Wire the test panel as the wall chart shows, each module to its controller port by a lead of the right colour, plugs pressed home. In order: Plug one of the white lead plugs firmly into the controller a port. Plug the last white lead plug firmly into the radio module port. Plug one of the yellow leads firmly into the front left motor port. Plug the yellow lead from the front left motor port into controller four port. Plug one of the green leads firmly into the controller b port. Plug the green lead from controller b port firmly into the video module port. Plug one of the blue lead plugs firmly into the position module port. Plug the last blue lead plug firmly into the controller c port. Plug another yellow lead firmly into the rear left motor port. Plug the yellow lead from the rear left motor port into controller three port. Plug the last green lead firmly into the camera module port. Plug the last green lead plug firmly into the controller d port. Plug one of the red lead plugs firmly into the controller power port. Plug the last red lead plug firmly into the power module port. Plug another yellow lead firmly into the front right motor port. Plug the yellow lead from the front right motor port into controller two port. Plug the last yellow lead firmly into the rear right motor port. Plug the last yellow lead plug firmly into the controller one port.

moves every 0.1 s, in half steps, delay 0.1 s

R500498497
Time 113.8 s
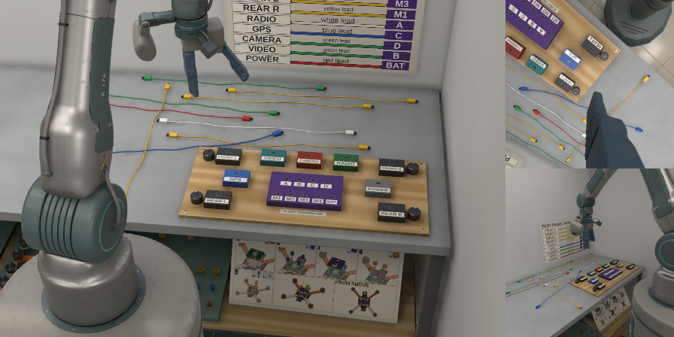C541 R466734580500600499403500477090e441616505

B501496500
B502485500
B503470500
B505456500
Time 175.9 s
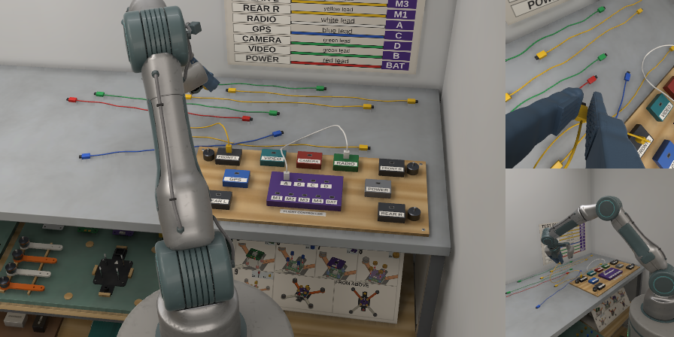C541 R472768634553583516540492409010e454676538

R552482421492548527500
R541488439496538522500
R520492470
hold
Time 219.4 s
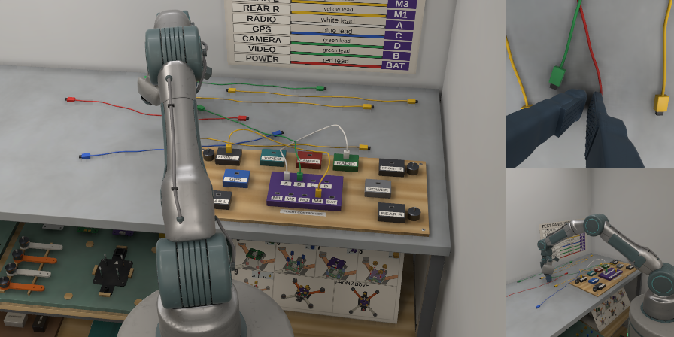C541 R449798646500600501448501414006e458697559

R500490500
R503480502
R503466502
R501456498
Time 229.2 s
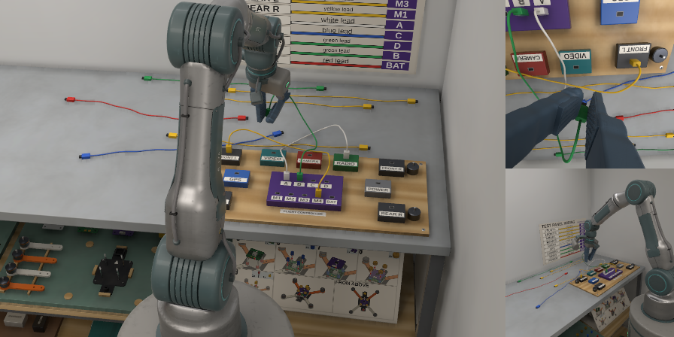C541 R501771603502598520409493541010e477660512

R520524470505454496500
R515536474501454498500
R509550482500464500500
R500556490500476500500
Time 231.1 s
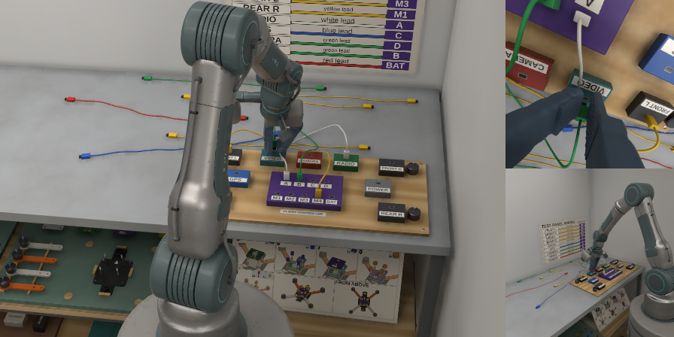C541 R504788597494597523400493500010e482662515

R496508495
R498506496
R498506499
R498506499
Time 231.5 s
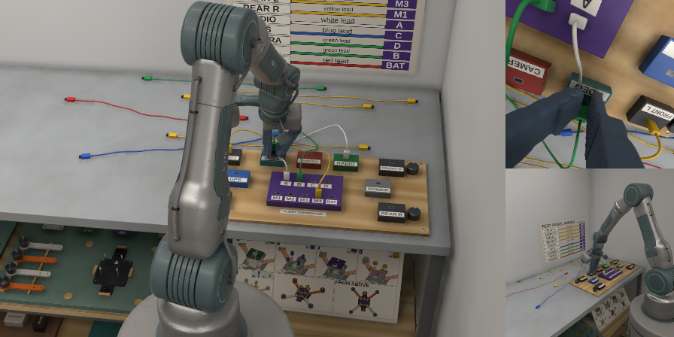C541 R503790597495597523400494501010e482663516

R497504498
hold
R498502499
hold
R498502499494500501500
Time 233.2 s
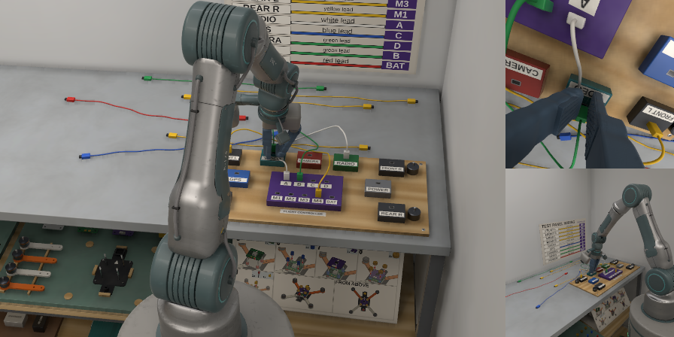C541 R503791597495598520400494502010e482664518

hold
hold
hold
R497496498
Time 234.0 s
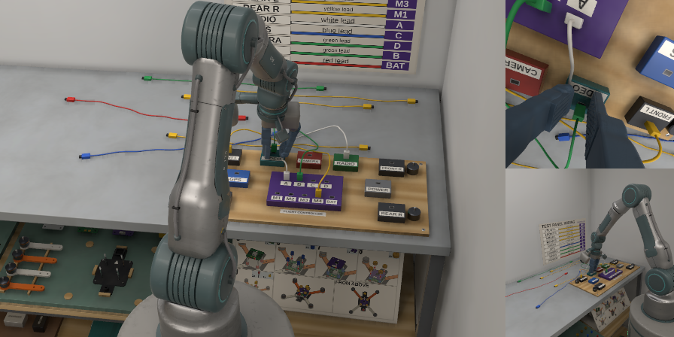C541 R503790597495599516400494502021e482664519

R500494500472508501500
R500492500472508501500
R498492499472506501500
R498496499482504501500
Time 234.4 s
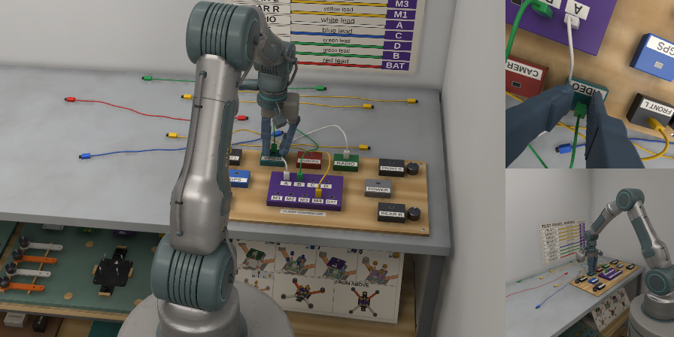C541 R503789597495600495401495510021e483668527

R501498498
hold
hold
hold
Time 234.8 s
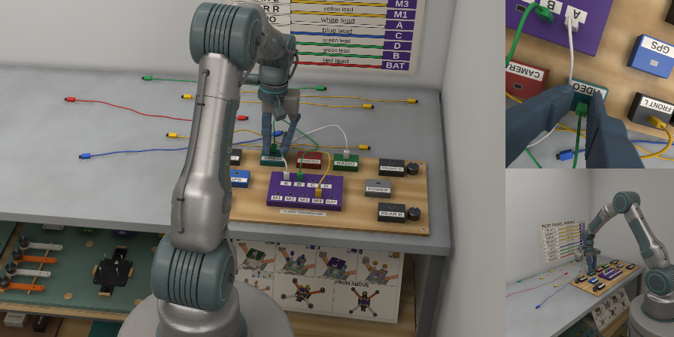C541 R503789597494599487401495512021e484671531

R498498499500500500479
hold
R500498497
hold
hold
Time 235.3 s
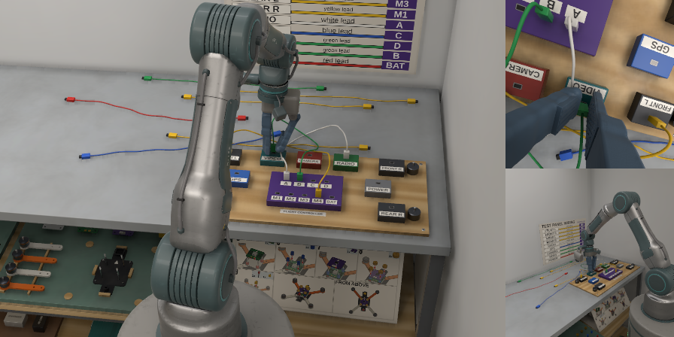C541 R503789597494599487401495512011e484671531

hold
hold
hold
R501498496510500500500
R499500494518498499500
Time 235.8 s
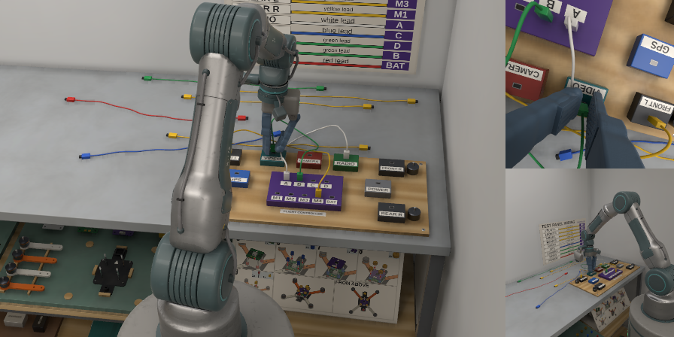C541 R503789597493599488401495512011e484671531

R499500494521498498500
R499502494516500499500
R498502496
R498506496498500499500
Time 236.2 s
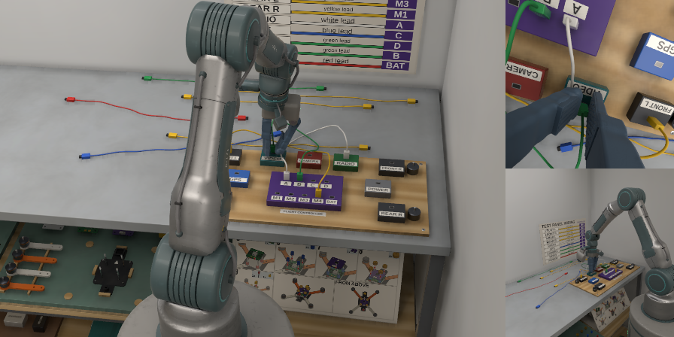C541 R503790597494600502401494510011e483667525

R498514496496500499500
R498524493496500502500
R496528492495500504500
R496530489
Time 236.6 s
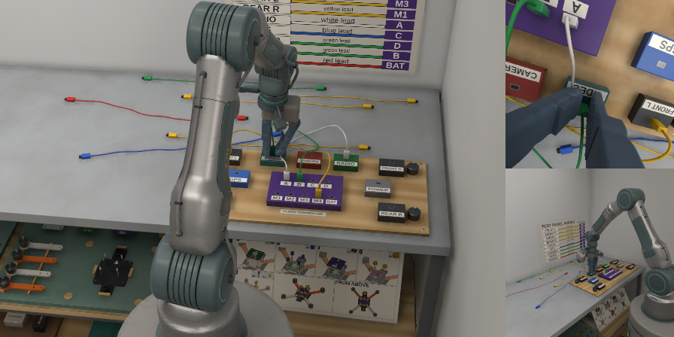C541 R503791597494600501401494510011e483668526

R496532489
hold
hold
R498514493497500500500
R498500496500500500510
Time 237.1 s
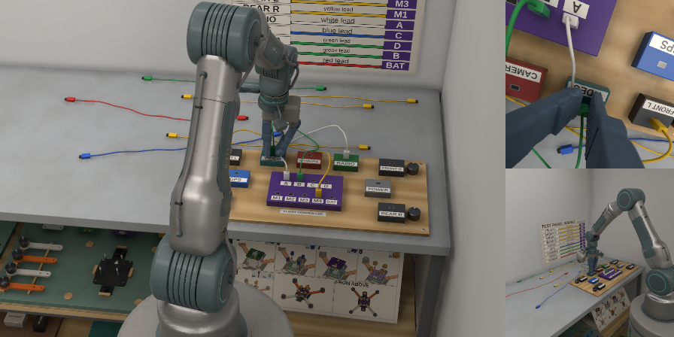C541 R503791597494600501401494510011e484668526

R500496497500500500508
R500496497
hold
hold
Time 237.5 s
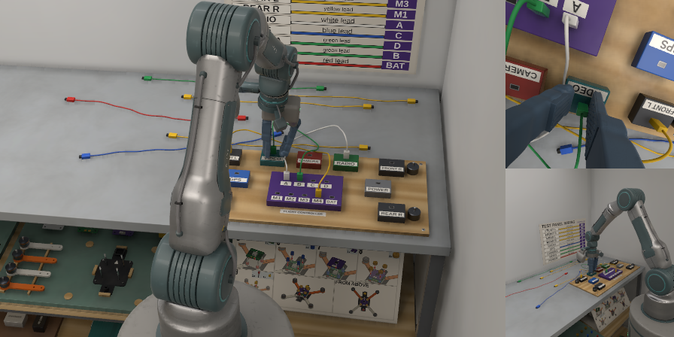C541 R503791597494600501401494510019e483668525

R498494496
R497488498
R497472498
R496452499501502498500
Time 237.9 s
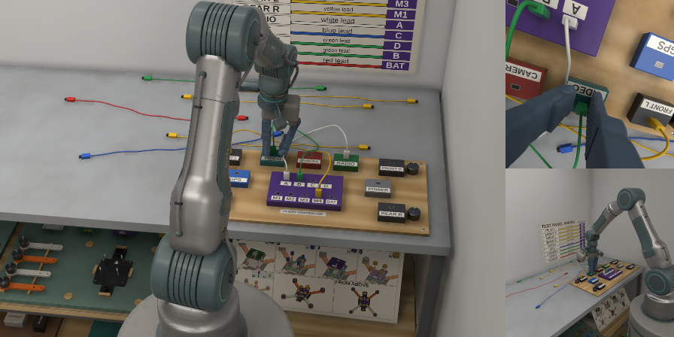C541 R503789597494600501401494510019e483667525

R486430499501510498500
R469420501500520500503
R437430507496530502500
R407450510493536502504
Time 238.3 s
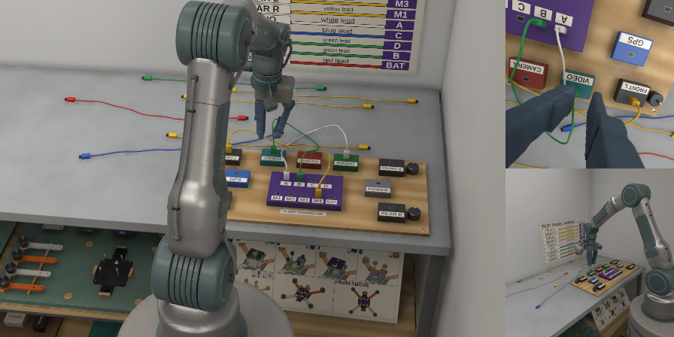C541 R498775597495600502402494521019e480663518

R392468511487536508500
R386480509479536512507
R384488510475534516500
R380494509474532518508
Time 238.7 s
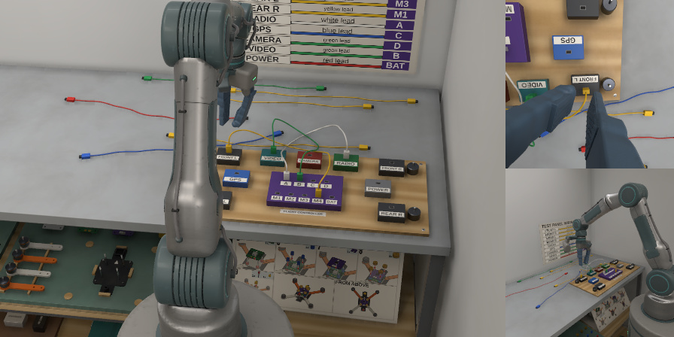C541 R475769600489599492412494547023e473663519

R381498508473530522500
R381502508473530525500
R383504509475530526500
R382508511477530527500
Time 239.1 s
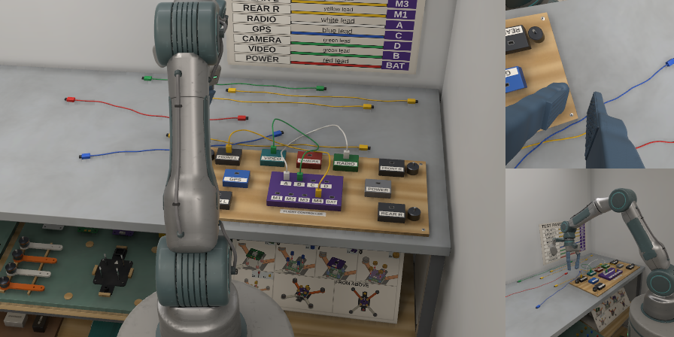C541 R450769602471593477426494567027e468668529

R383510512479530532503
R383514512479530534500
R386516511481530536500
R388520513482530537500
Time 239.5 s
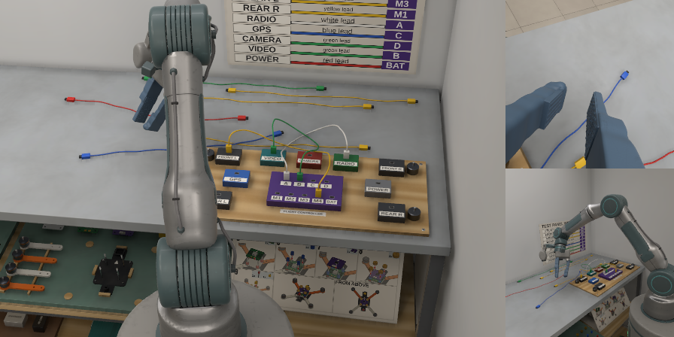C541 R425771605447580472444492583030e464674538

R392524513484530538500
R396528514485530539500
R404534515488530539500
R416540514491528538500
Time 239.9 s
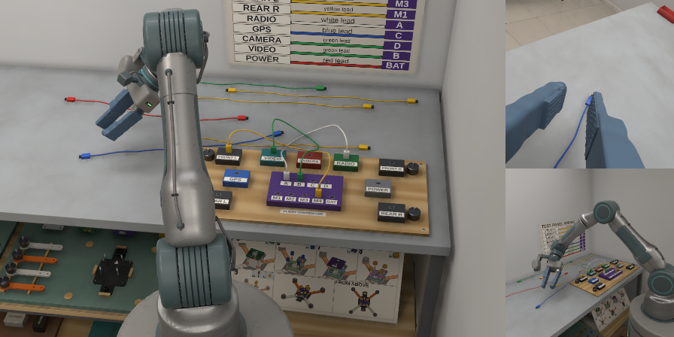C541 R402777608423559477465491593030e460681545

R436548512495526536500
R457552510496524532500
R478548506497516520500
R493538502500508510500
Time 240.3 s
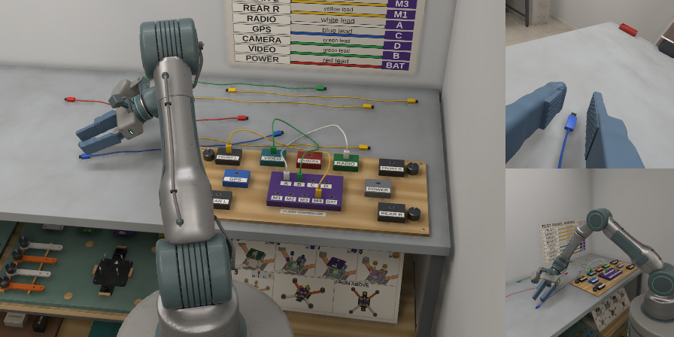C541 R389787610408538489484490598030e457690553

R500520500
R501506498
hold
hold
hold
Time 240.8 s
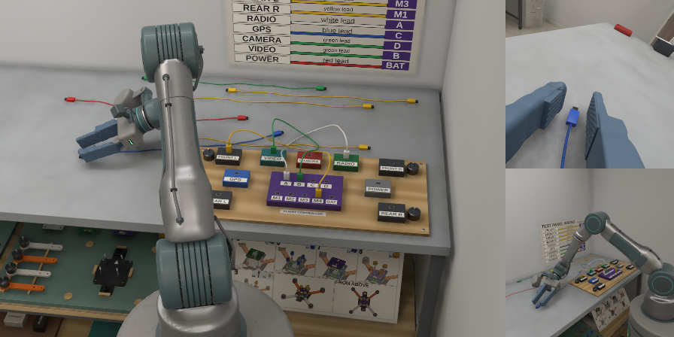C541 R389791611407536491487490599030e457694556

hold
R502498497
hold
R501498498
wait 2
R500502493500500500490
R501506488
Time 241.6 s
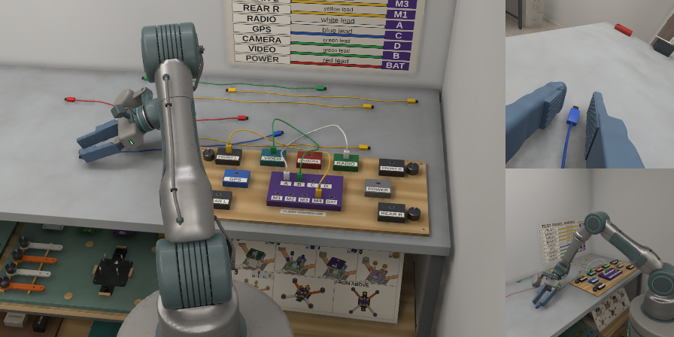C541 R389791611407536491487490599030e457694556

R500510490
R501514496
R500514497
R500510500
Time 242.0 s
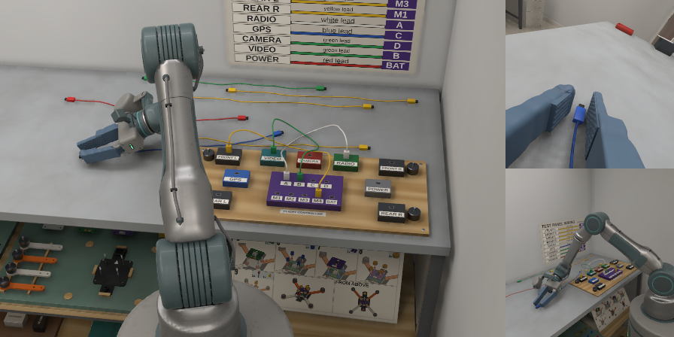C541 R389794609407536491487490599020e457695557

hold
R498506499500502500480
hold
hold
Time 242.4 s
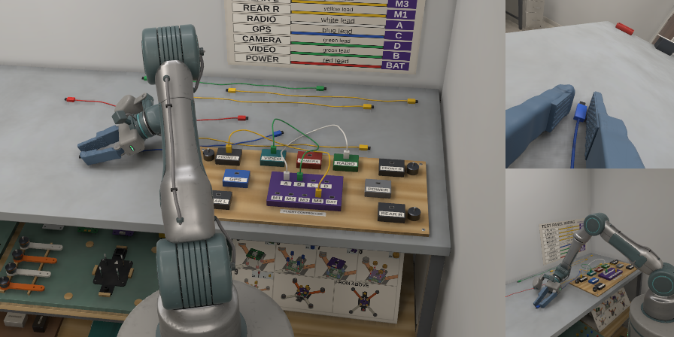C541 R389794609407535491487490599020e457696558

R500506500503500500500
hold
hold
hold
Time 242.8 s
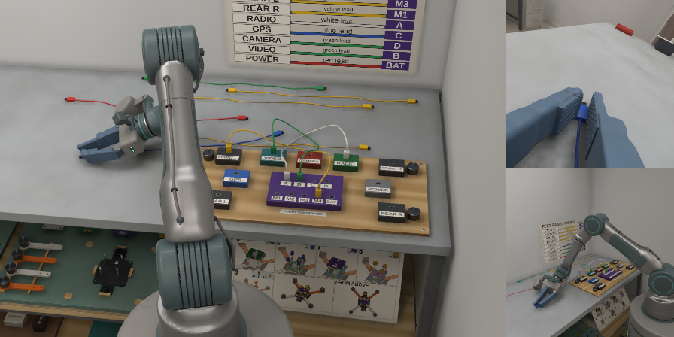C541 R389795609407535491487490599010e457696558

hold
R497480498501498496500
R490456493502496491500
R471434498503488482500
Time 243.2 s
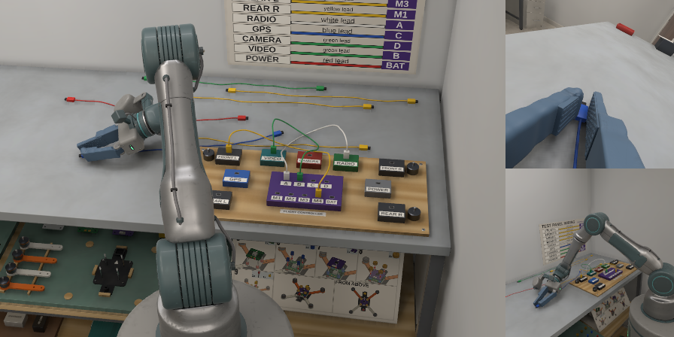C541 R389792609407537490486490598010e456695557

R450430513505482474500
R433436535508478466500
R430442550511476463500
R437448557513476462500
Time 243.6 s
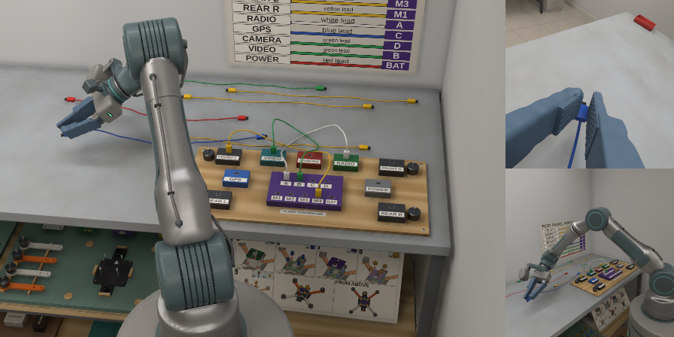C541 R378779614419556480470490595010e450688551

R447454557517476465500
R461456551519474464500
R478460546521474463500
R503466535525472464500
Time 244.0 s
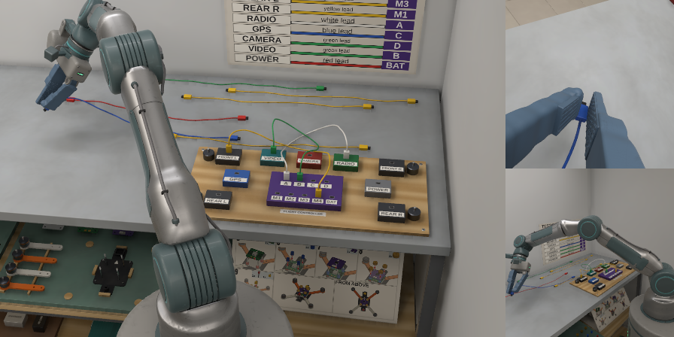C541 R368770626443578474449491585010e438697554

R525470524528470463500
R551472509529470465500
R572478494530470467500
R591482479531470473500
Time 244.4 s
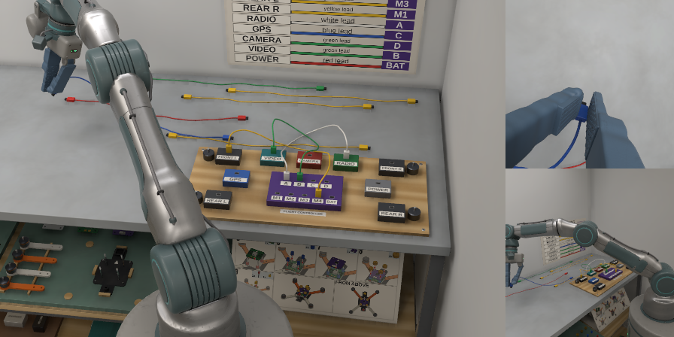C541 R374765630471594482429492570010e431703555

R605486467529470475500
R613490457527474478500
R613494453524476481500
R616498450522478484500
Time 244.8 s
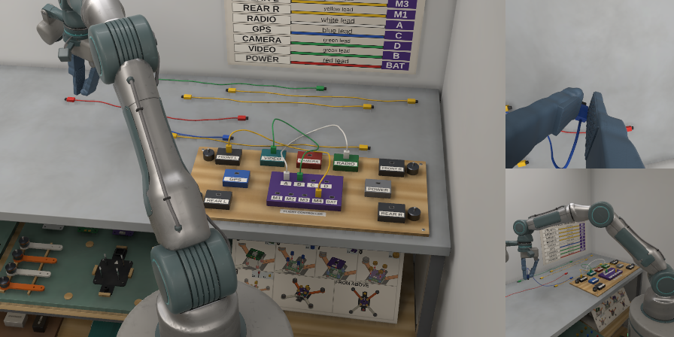C541 R396762623490599499415492552010e438682540

R615500447520480487500
R614502446517482490500
R612502445516482492500
R611506443513482492500
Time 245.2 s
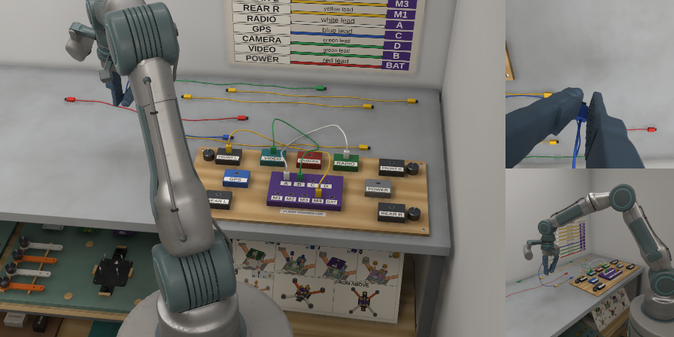C541 R421763612496599512408492537010e450666522

R610508441513484492500
R610510441512486494500
R610510441509486494500
R607514441505486496500
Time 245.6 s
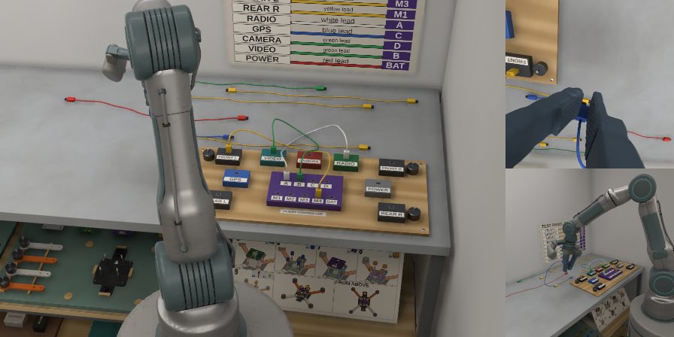C541 R444765600498598522403492525010e460658505

R606518440502486497500
R606522440501484498500
R605524441500484497500
R600532448498484499500
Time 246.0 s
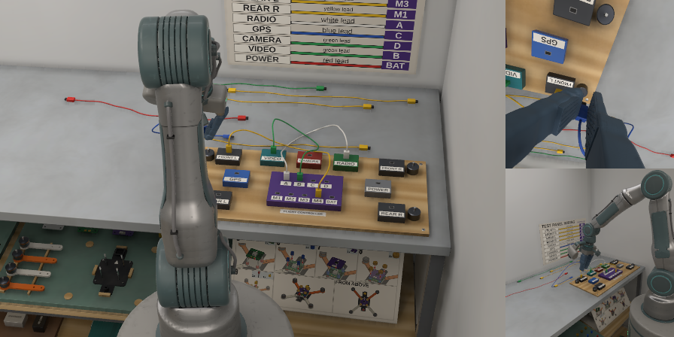C541 R467770587496597524401492513010e467654493

R587542455498484499500
R561552473500488497500
R530558487500492497500
R507554498498494499500
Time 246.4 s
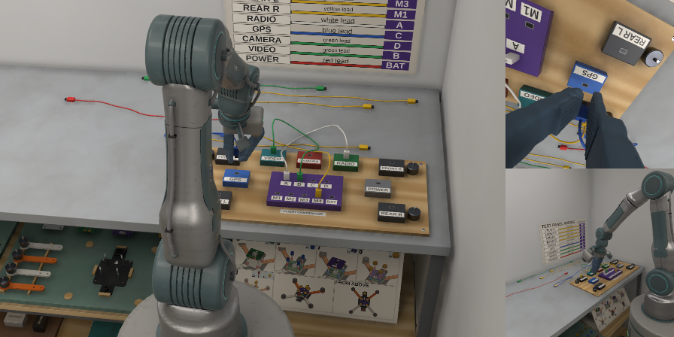C541 R483780579494597524400493502010e471654493

R496542499
R496522499
hold
hold
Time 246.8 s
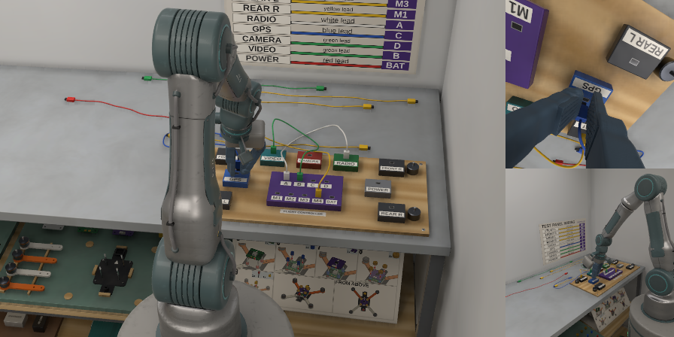C541 R483788579493597523400493500010e473656500

hold
hold
hold
hold
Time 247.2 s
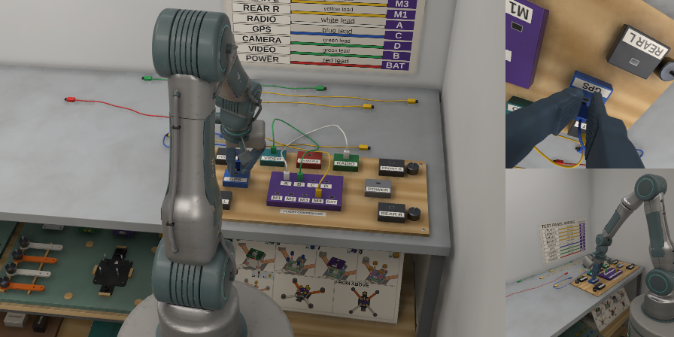C541 R483788579493597523400493500010e473656500

hold
hold
hold
hold
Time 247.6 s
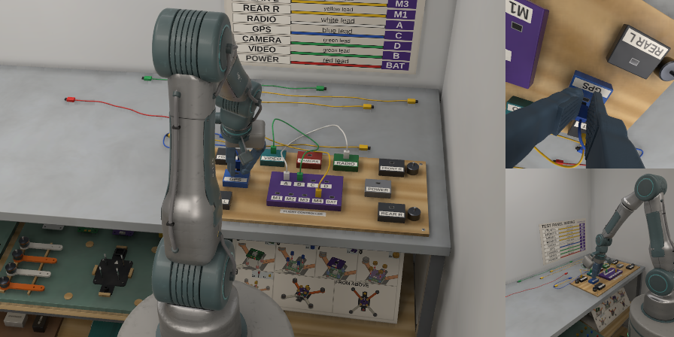C541 R483788579493597523400493500010e473656500

hold
hold
hold
R496502499
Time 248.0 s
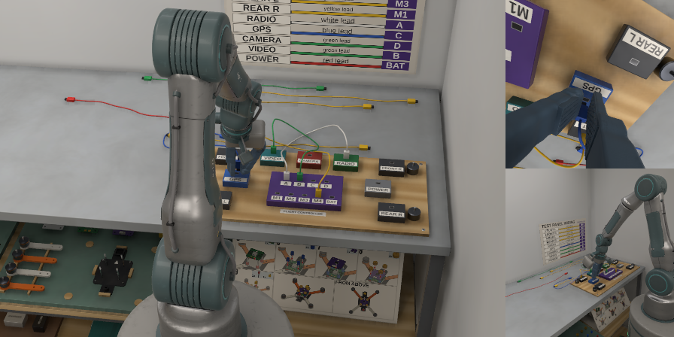C541 R483788579493597523400493500010e473656500

R493508500
R493510500
R497508498
R500506497
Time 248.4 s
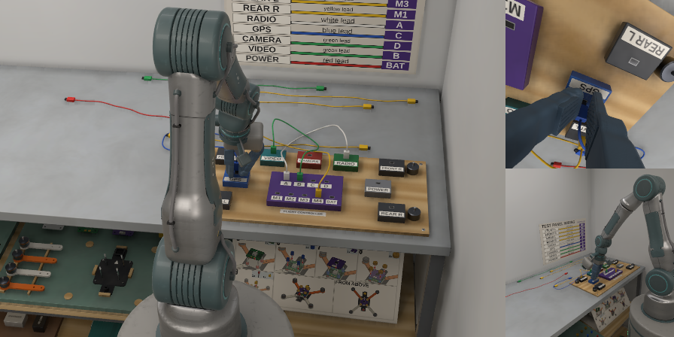C541 R482790580494597523400493500010e473657502

R500506497
R498504499
R497502498
hold
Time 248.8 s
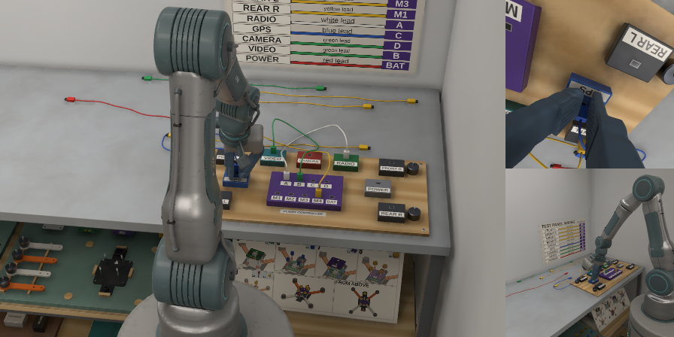C541 R482791579494597523400493500010e473657503

R498502499
R498502499497500500500
hold
hold
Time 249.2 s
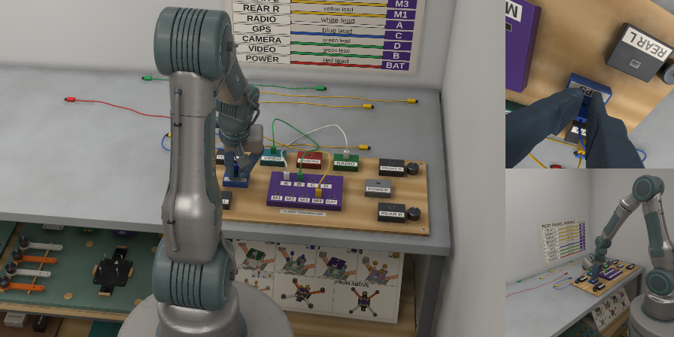C541 R482791579494597522400493501010e473657503

R500504497500494500500
R498504496500492500500
R497504498497504500500
R497506498497516500500
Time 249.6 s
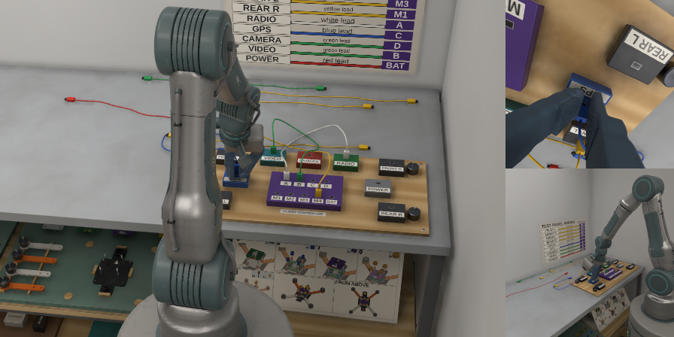C541 R482791579493597522400494498010e473657503

R497506498499508502500
R498504496500496500500
R500500497500494500500
R500496497500498500511
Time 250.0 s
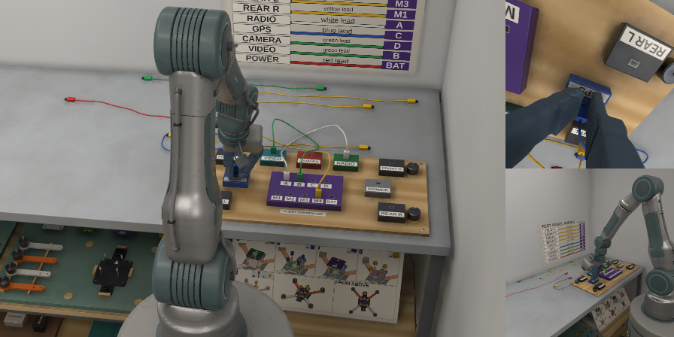C541 R482791579494597522400494502010e473657503

hold
hold
hold
hold
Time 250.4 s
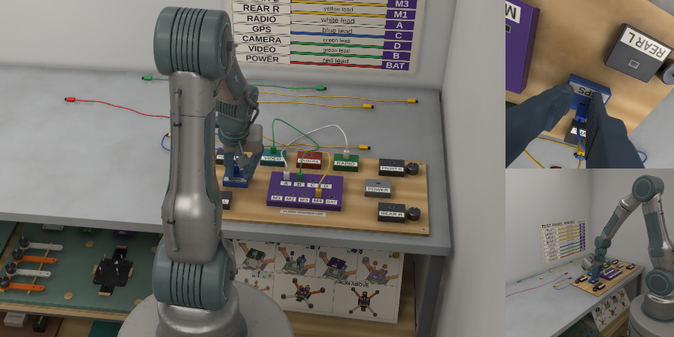C541 R482791579494597522400494501021e473657503

R497496500
R496496499
R496496499487502500500
R497494498474504501500
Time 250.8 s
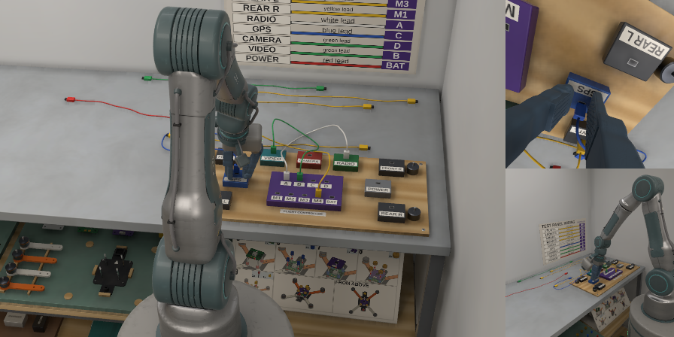C541 R481791579494598521400494502021e473657503

R499494502469506501500
R500494500467508500500
R500494500467508500500
R498494499470506500500
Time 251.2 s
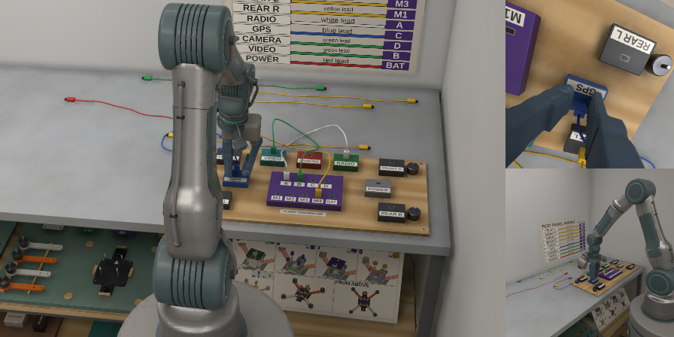C541 R481790580494600498400494508021e473660511

R501496498482504501500
hold
R502498497
R501498498500500500500
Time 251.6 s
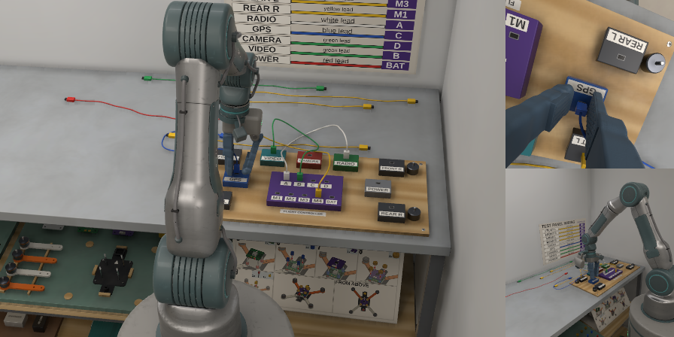C541 R481789580493599487401495511021e474662518

R500498497500500500478
hold
hold
hold
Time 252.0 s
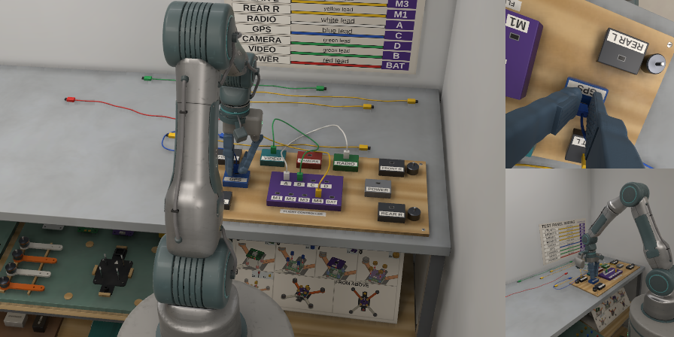C541 R481789580493599487401495511011e474662518

hold
hold
hold
hold
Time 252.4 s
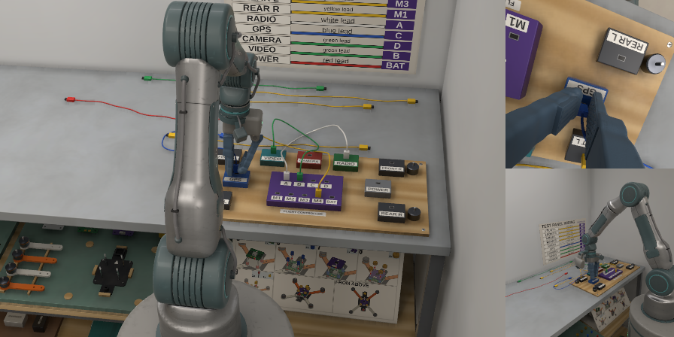C541 R481789580493599487401495511011e474662518

R500498497508500499500
R498500496517500498500
R498500496518500496500
R498502496515500496500
